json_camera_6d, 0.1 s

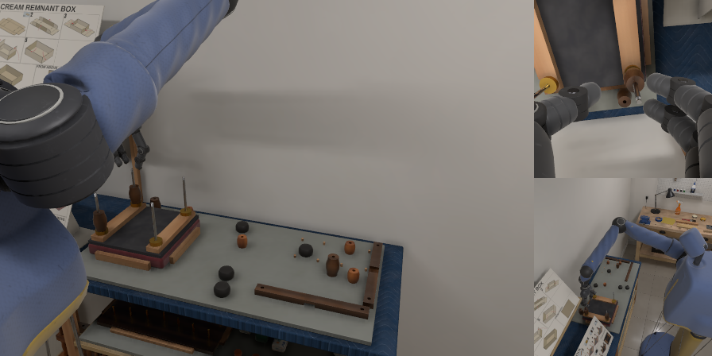R -440 -55 1415, -2 91 41, -87 -21 43, 46, tips 0 -35 177, 15 34 179, -15 34 179. Base. Camera 801, 1 -91 -41
{"arm": {"position": [-0.440, -0.055, 1.415], "rotation": [-0.484, 0.350, -0.802, -0.875, -0.213, 0.435], "gripper": 0.046, "thumb": [0.000, -0.035, 0.177], "index": [0.015, 0.034, 0.179], "middle": [-0.015, 0.034, 0.179]}, "base": [0.000, 0.000, 0.000]}

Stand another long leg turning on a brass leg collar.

{"arm": {"position": [-0.419, -0.065, 1.464], "rotation": [-0.438, 0.367, -0.821, -0.899, -0.193, 0.393], "gripper": 0.046, "thumb": [0.000, -0.034, 0.177], "index": [0.015, 0.034, 0.178], "middle": [-0.015, 0.034, 0.179]}, "base": [0.000, 0.000, 0.000]}
